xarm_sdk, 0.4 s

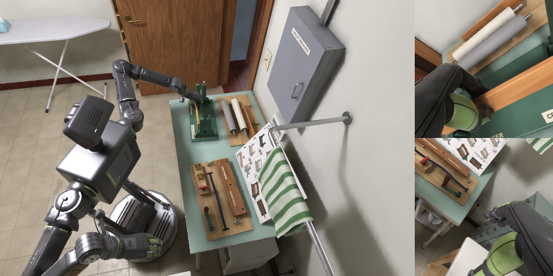R 340 -257 292, 1 0 -100, 82 57 1, 96, tips 15 -12 123, 21 106 124, 4 106 125, -13 107 122, -28 104 102. L 215 597 98, 5 0 -100, -87 -50 -4, 3, tips 14 -36 124, 23 -53 125, 6 -54 124, -10 -43 56, -22 -42 51. Base. Camera 595 -357 1212, -17 56 -81, 94 34 3
right.set_servo_cartesian([339.5, -257.3, 292.4, 179.6, 0.3, 124.9])
right.set_gripper_position(850)
right.move_thumb(14.9, -12.1, 123.1)
right.move_index(21.1, 105.7, 124.2)
right.move_middle(4.0, 106.3, 125.3)
right.move_ring(-12.5, 106.7, 121.6)
right.move_little(-28.1, 104.4, 102.2)
left.set_servo_cartesian([214.9, 597.2, 97.7, -177.7, -1.4, -60.1])
left.set_gripper_position(24)
left.move_thumb(13.8, -36.1, 124.2)
left.move_index(23.0, -53.3, 125.2)
left.move_middle(6.3, -54.4, 124.5)
left.move_ring(-10.2, -42.9, 56.0)
left.move_little(-22.1, -42.1, 50.8)
base.move(0.0, 0.0, 0.0)

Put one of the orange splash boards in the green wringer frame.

right.set_servo_cartesian([339.2, -257.7, 292.2, 179.5, 0.2, 124.9])
left.set_servo_cartesian([213.3, 596.0, 93.7, -176.8, -2.8, -61.2])
left.set_gripper_position(0)
left.move_thumb(16.8, -57.1, 116.2)
left.move_index(21.9, -43.8, 121.3)
left.move_middle(5.6, -46.6, 120.7)
left.move_ring(-10.3, -42.9, 56.1)
left.move_little(-21.5, -41.6, 51.2)
base.move(0.1, 0.1, 0.0)
